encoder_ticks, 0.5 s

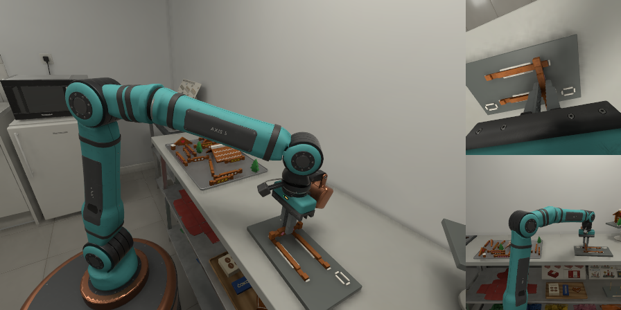R joints 67 6 96 0 78 -41, 318 -601 57, 0 0 -100, 43 90 0, 11. Camera -132 -738 473, 73 54 -42, 62 -79 5
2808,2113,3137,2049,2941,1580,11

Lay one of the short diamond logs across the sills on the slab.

2809,2115,3141,2049,2936,1572,0
